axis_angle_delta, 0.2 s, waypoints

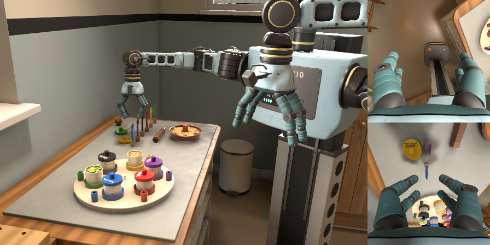R 257 -580 153, 8 9 -99, -67 74 1, 38, tips 18 -27 131, 19 27 131, -19 26 131, -19 -27 131. L 411 139 335, 0 0 -100, 0 -100 0, 112, tips 19 66 131, 19 -66 131, -19 -66 131, -19 66 131. Base. Camera 964 482 561, -64 -69 -33, -74 67 2

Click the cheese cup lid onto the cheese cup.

right position: 1.2 -4.2 -0.8; rotation: 0.00 -0.05 -1.00 13.0; gripper: 3.8; thumb: 0.0 0.0 0.0; index: 0.0 0.1 0.0; middle: 0.0 0.0 0.0; ring: 0.0 0.0 0.0
left position: 0.0 0.0 0.0
base: 0.0 0.0 0.0
